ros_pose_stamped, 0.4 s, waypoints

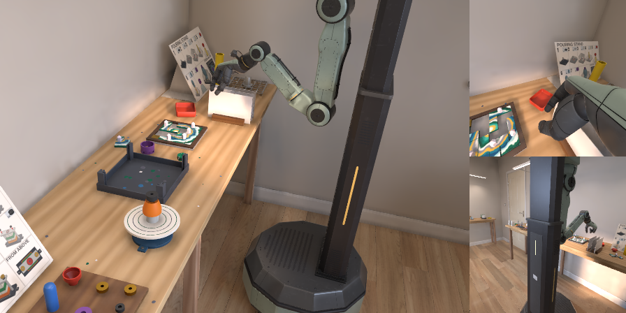R 521 -36 971, 34 35 -88, 71 -71 -1, 11, tips 19 35 148, 20 78 150, 8 53 89, -13 49 79. Base. Camera -49 1693 1678, 22 -84 -49, -95 -30 8
pose: {position: {x: 0.5211, y: -0.0364, z: 0.9708}, orientation: {x: -0.895, y: -0.371, z: -0.229, w: 0.099}}
gripper: {position: 0.0112}
thumb: {thumb_x: 0.0191, thumb_y: 0.0348, thumb_z: 0.1484}
index: {index_x: 0.0205, index_y: 0.0776, index_z: 0.1502}
middle: {middle_x: 0.0082, middle_y: 0.0526, middle_z: 0.0894}
ring: {ring_x: -0.0133, ring_y: 0.0485, ring_z: 0.0794}
base: {forward: 0.0000, left: 0.0000, turn_left: 0.000}

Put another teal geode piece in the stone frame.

pose: {position: {x: 0.4855, y: -0.1908, z: 0.9958}, orientation: {x: -0.897, y: -0.350, z: -0.252, w: 0.097}}
gripper: {position: 0.0113}
thumb: {thumb_x: 0.0193, thumb_y: 0.0347, thumb_z: 0.1484}
index: {index_x: 0.0203, index_y: 0.0774, index_z: 0.1501}
middle: {middle_x: 0.0078, middle_y: 0.0519, middle_z: 0.0888}
ring: {ring_x: -0.0133, ring_y: 0.0482, ring_z: 0.0791}
